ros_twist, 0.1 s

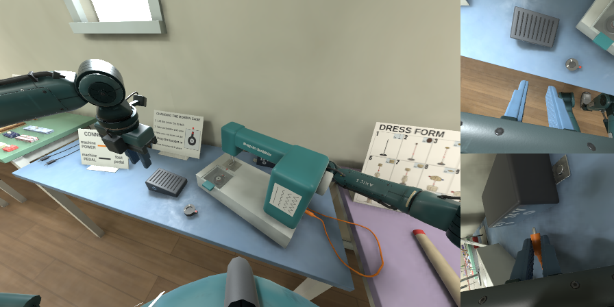R 627 -201 28, 55 58 -61, -17 -63 -76, 12. L 419 262 258, 16 12 -98, -24 -96 -16, 28. Base. Head 3 38. Camera 116 4 529, 79 4 -61, 5 -100 0

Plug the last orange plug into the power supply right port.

right_twist: {linear: {x: 0.042, y: -0.013, z: 0.007}, angular: {x: 0.00, y: 0.01, z: -0.04}}
right_gripper: {position: 0.000}
left_twist: {linear: {x: 0.000, y: 0.000, z: 0.000}, angular: {x: 0.00, y: 0.00, z: 0.00}}
left_gripper: {position: 0.028}
cmd_vel: {linear: {x: 0.000, y: 0.000}, angular: {z: 0.00}}
head: {pan: 0.00, tilt: 0.00}
